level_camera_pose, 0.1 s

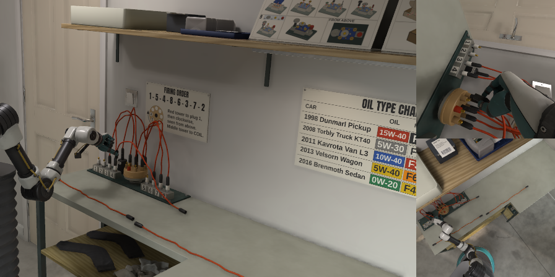R -399 634 2095, 75 56 35, -41 -1 91, 4, tips 17 33 124, 16 58 126, 7 45 63, -10 43 56, -22 42 51. Base. Camera 1595, 2 25 97, 100 -6 0
R400659774575556535459499591004t500500500i500500500m500500500r500500500l500500500 B500500500

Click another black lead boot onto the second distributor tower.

R408661778576555535458500591000t500522492i504480492l501500500
